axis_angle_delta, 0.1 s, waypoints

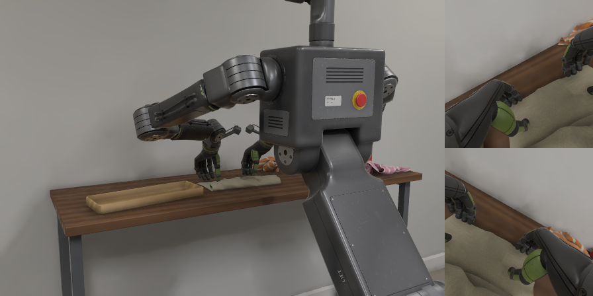R 531 -90 27, -1 21 -98, 100 0 -1, 41, tips 15 18 124, 21 74 125, 4 73 125, -12 75 122, -27 76 109. L 529 62 27, 0 -21 -98, -100 -2 0, 41, tips 15 -19 124, 21 -74 125, 4 -74 125, -13 -75 122, -28 -76 109. Base. Camera -835 729 376, 88 -45 -16, -46 -89 0

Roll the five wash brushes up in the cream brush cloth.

right position: 0.0 -0.2 0.7; rotation: 0.11 0.77 0.63 0.1; gripper: 3.2; thumb: 0.0 0.6 0.0; index: 0.0 -0.4 0.0; middle: 0.0 -0.4 0.0; ring: 0.0 -0.4 0.0; little: 0.0 -0.3 0.0
left position: 0.0 0.1 0.8; rotation: 0.00 -0.98 0.21 0.7; gripper: 3.1; thumb: 0.0 -0.5 0.0; index: 0.0 0.4 0.0; middle: 0.0 0.4 0.0; ring: 0.0 0.4 0.0; little: 0.0 0.5 0.0
base: 0.0 0.0 0.0
